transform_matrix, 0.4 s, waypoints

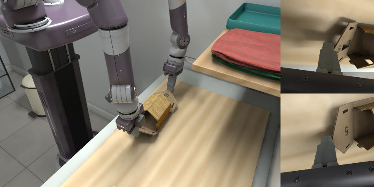R 422 -144 69, -1 24 -97, -2 97 24, 0. L 416 155 69, 1 -23 -97, 3 -97 23, 0. Base. Camera 715 -572 646, -42 67 -61, 84 53 0
right matrix: -1.000 -0.022 -0.008 0.422 -0.024 0.971 0.237 -0.144 0.002 0.237 -0.972 0.069; gripper: 0.000
left matrix: 1.000 0.028 0.011 0.416 0.029 -0.974 -0.226 0.155 0.004 0.226 -0.974 0.069; gripper: 0.000
base: 0.000 0.000 0.000

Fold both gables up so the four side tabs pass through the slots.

right matrix: -1.000 -0.021 -0.018 0.421 -0.025 0.973 0.228 -0.107 0.012 0.228 -0.974 0.098
left matrix: 1.000 0.027 0.012 0.418 0.029 -0.975 -0.218 0.118 0.006 0.218 -0.976 0.097
